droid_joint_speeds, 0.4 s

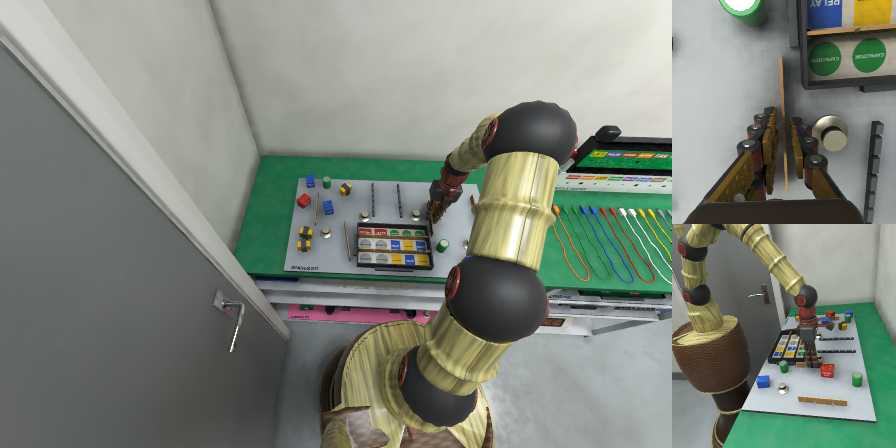R joints 28 26 30 86 0 38 166, 556 -282 898, -1 0 -100, 24 97 0, 14. Torso joints 258. Base. Camera 49 176 1736, 53 -9 -84, -16 -99 0

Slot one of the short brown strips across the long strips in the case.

[0.00, 0.02, 0.00, -0.01, 0.00, 0.00, 0.00, 1.00, 0.000, 0.000, 0.000, 0.000]
